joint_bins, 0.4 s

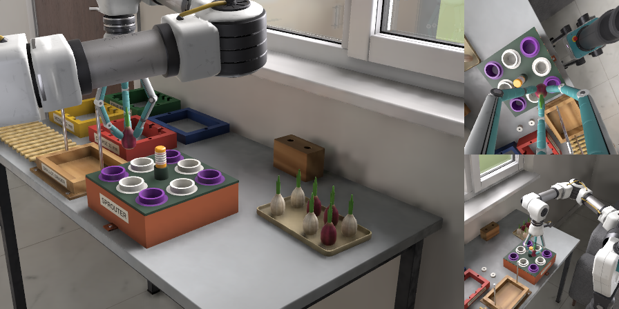R joints 103 23 -85 104 -84 97 142, 442 29 177, 1 -1 -100, -51 86 -1, 22, tips 0 -18 199, 15 9 199, -15 8 199. Torso joints 253. Base. Camera -128 -1004 605, 59 72 -38, 78 -63 0

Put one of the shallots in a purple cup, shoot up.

119 120 121 132 118 119 138 10 128 128 128 128 128 128 128 128 128 128 128 128 128
